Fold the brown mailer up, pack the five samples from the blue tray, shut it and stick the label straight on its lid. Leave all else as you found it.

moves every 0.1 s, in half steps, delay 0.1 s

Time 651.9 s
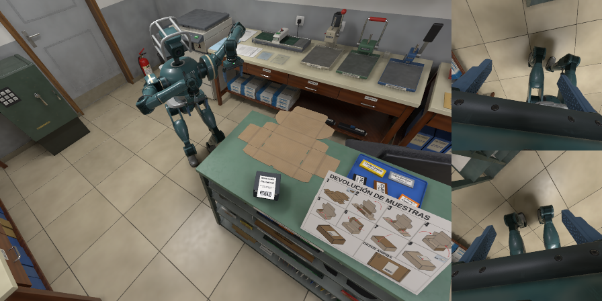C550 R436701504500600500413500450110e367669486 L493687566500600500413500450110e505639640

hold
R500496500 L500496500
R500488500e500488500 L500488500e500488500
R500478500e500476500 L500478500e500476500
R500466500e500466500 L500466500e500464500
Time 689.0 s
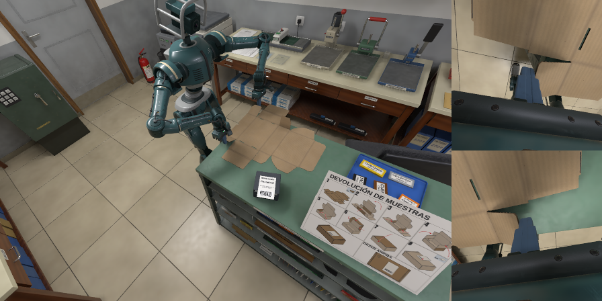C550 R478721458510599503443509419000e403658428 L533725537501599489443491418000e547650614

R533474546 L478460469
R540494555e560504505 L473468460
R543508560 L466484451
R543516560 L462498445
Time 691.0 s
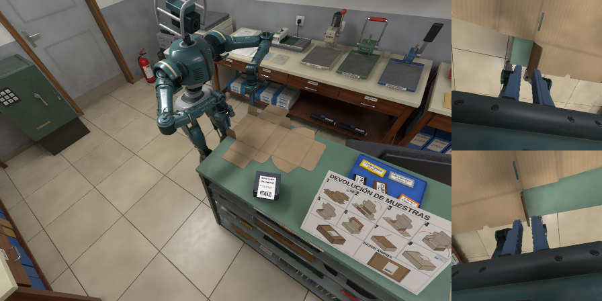C550 R484715474514599494442503418030e417657429 L520709526506599486442492419032e549644602

R513588494490500501500 L485546476506500487500
R511582491494500499466 L502574486506498487500
R507552495 L511588491503498490500
L511584493
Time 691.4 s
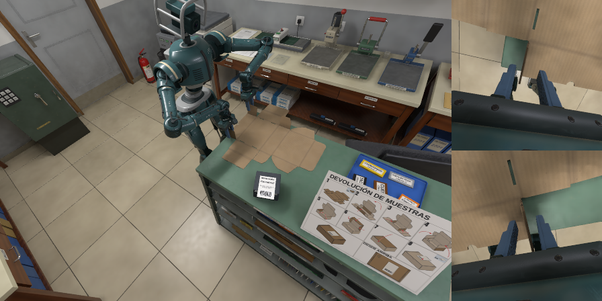C550 R486728472513599490442500418023e419665432 L519723523514599490443500418036e549650592

L506552497
hold
hold
L500498500500500498464
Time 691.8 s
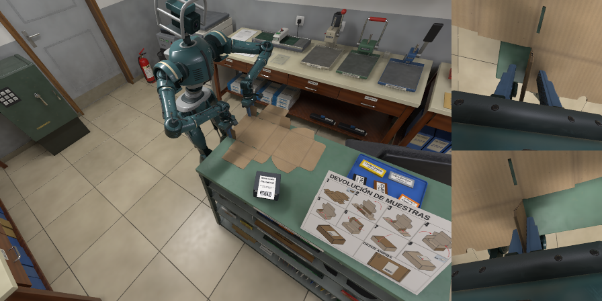C550 R486729472514599490442500418002e419665432 L520729523514598490443500418036e548654591

hold
L500500500
hold
hold
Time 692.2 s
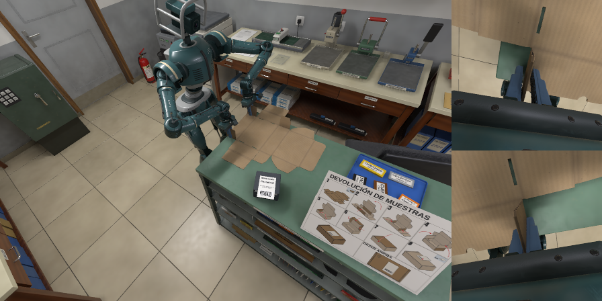C550 R486729472514599490442500418002e419665432 L520729523515598490443500418005e548654591

hold
hold
hold
R489500509 L489500507
R475500519e494496497 L478500517e501496504
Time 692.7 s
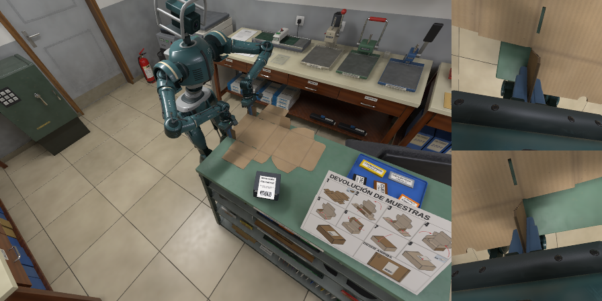C550 R485728473514599490442500418002e419665432 L520729523515598490443500418002e548654591

R462500530500502500500 L464502528500502502500
R455500535 L458500533
R460500531 L460502531
R469500522 L469502522
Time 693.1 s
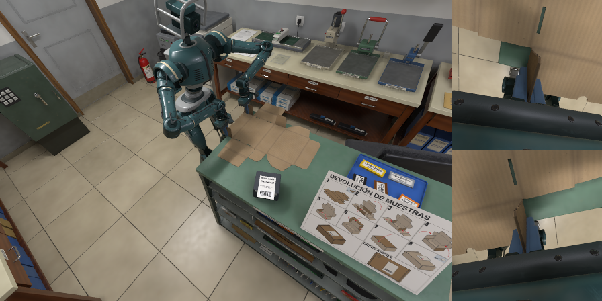C550 R477728479514599490442500419002e416666431 L512729529514598489442500418002e548655592

R484500512 L484502512
R493500505
hold
L500502500502500500500
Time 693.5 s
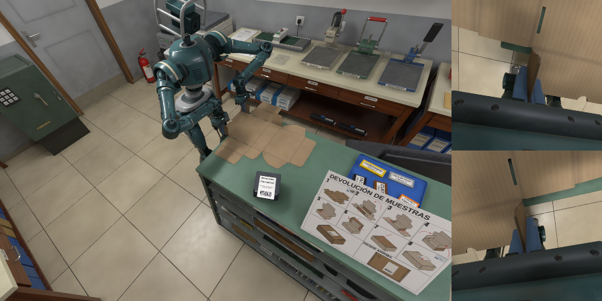C550 R474728481514599490441500419002e416666432 L510729531514598489442500419002e548655593

R500500500500500500500
hold
B498500500
B490500502
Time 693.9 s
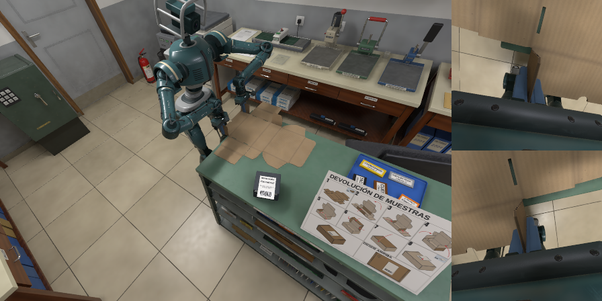C550 R474729481514599490441500419002e415666432 L510729531515598490442500419002e548655592

B477500506
B466499508
B466499508
B478500505
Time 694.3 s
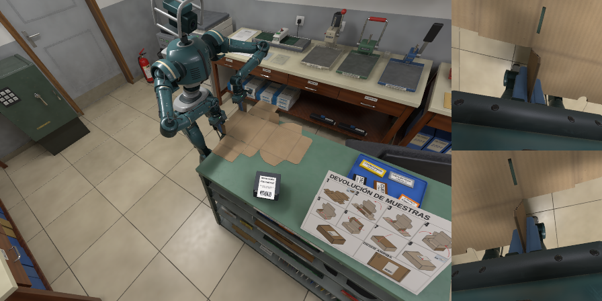C550 R467728488514599490443500418002e408666438 L501729539515598490443500418002e537655602

hold
L504502497
hold
hold
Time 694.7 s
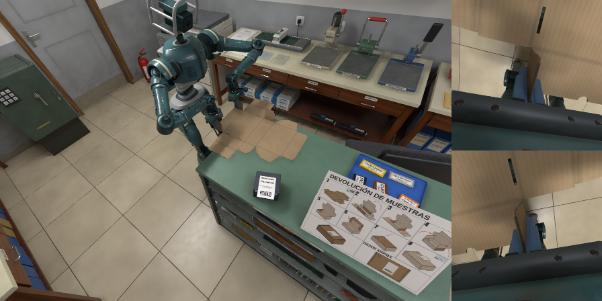C550 R465729490514599490443500418002e407666440 L499729541515598490444500417002e536655603

hold
hold
R500500500500500500515 L500500500500500500515
R500500500500500500512 L500500500500500500512
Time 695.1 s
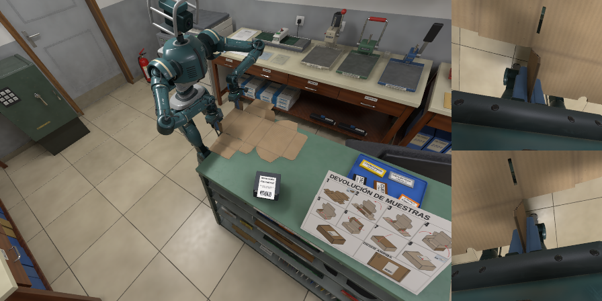C550 R465729490514599490443500418004e407666439 L499729541515598490444500417007e536655603

hold
hold
R496500503 L506500497500500500518
R473500521 L533498480502500502500
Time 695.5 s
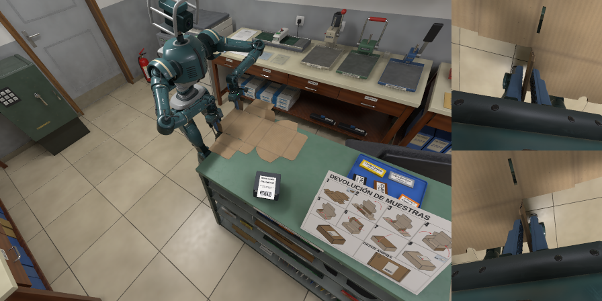C550 R464728491514599490443500418014e407666440 L499729541515598490444500417020e536655603

R449500538 L559494461503500506530
R444504548497500496500 L565492445503500506500
R455510551491500489495 L558494435503500506530
R487524553490500485500 L541496424503500506500e497492445
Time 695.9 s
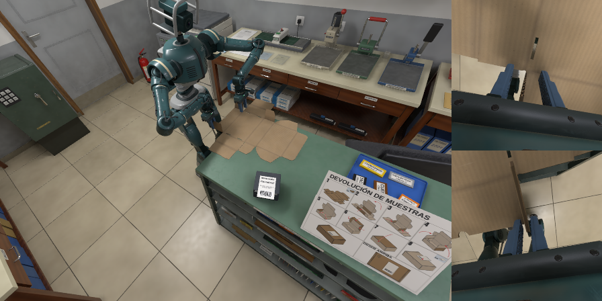C550 R455729498516598488443500418014e407672441 L510728532511599493444500417052e536653600

R522536553488500482496 L526498417503500506530
R538544551488500480500e563552548 L517498409503502504500
R543546546488500480495 L515500411503500506531
R550542516486500480500 L515498411503500506500
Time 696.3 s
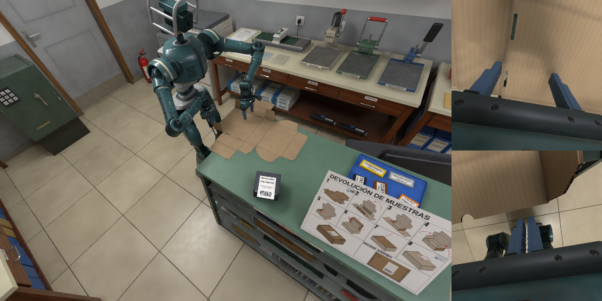C550 R461738511531593479443500418000e419683451 L517728512505600496443500418092e533654584

R554534490486500482500 L514502417503500504500
R534506486493498489500 L508518449502500502500
R510476497499498496500 L504534482
R498460504e511484495 L502526500
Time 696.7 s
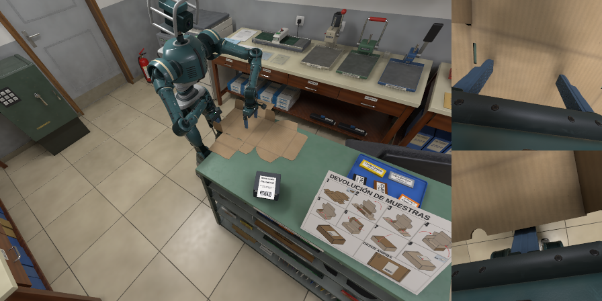C550 R468740509539588474443500418000e421684453 L518731500502600499443500418105e529657573

R498458504
R502458498
R507454495
R515448490
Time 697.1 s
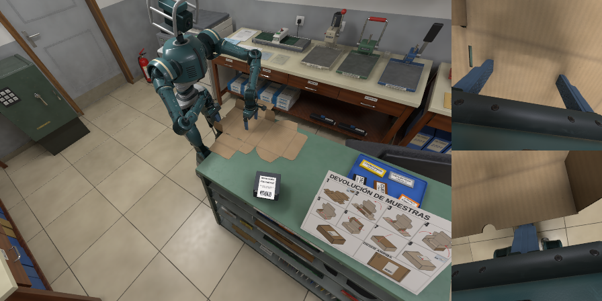C550 R467731510538589474444500417000e423681452 L519731500504600499444501417105e528657572

R522444485 L500516504
R533446480e516464486
R539450475
R544462471 L500516504
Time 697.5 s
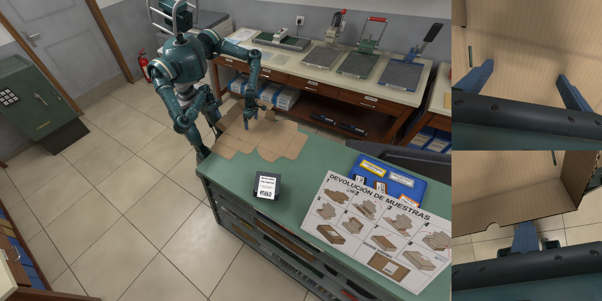C550 R471721507538589474444500417000e426674450 L519731500504600499444501417105e528657572

R542474471
R540486471
R540494473
R526500481
